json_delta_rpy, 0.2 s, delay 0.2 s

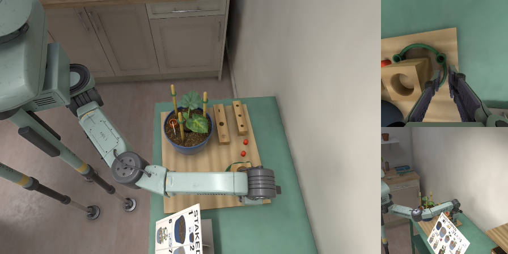R 702 -446 46, 4 14 -99, -27 -95 -14, 17. Base. Camera 500 -605 881, 9 49 -87, 97 -25 -4

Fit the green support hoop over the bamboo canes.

{"arm": {"position": {"x": 0.1, "y": 0.2, "z": -1.9}}}
